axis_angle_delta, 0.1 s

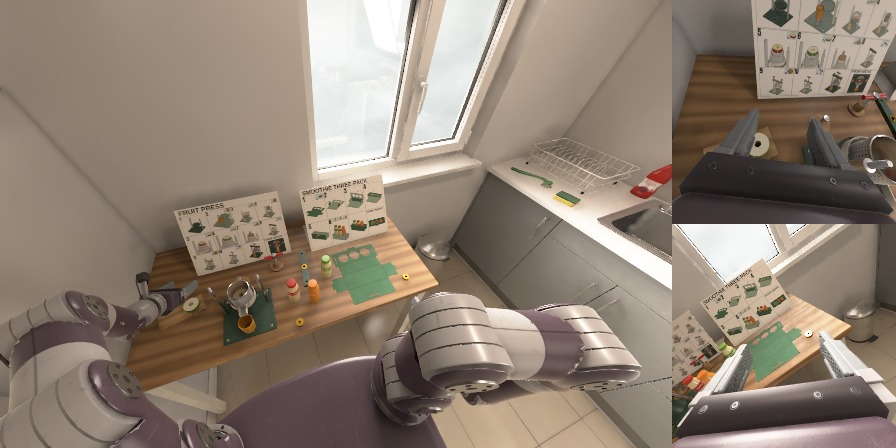R 210 -404 216, 92 -25 -29, -33 -90 -29, 94. L 572 338 174, 78 -23 -59, -28 -96 1, 68. Base. Camera 17 -28 874, 67 -24 -71, -34 -94 0

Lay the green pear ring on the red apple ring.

right position: 0.0 0.0 0.0
left position: 0.7 2.4 -6.1; rotation: 0.97 -0.26 0.00 0.5
base: 0.0 0.0 0.0
